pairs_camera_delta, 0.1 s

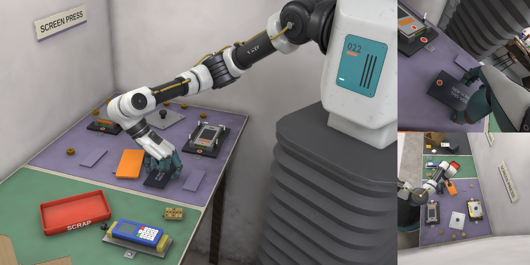R -106 115 1136, -3 87 49, 96 17 -24, 65, tips 15 3 124, 24 83 126, 6 83 125, -10 40 66, -22 39 60. Base. Camera 687, 4 -86 -50

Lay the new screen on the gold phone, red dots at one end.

position x=-1 y=+2 z=+2 rotation rx=+0.1 ry=+0.1 rz=+0.1 grip=-16 thumb thumb_x=+1 thumb_y=+1 thumb_z=+0 index index_x=+0 index_y=-4 index_z=+0 middle middle_x=+0 middle_y=-4 middle_z=+0 ring ring_x=+0 ring_y=-1 ring_z=+0 little little_x=+1 little_y=+0 little_z=-1 | base forward=+0 left=+0 turn_left=+0.0
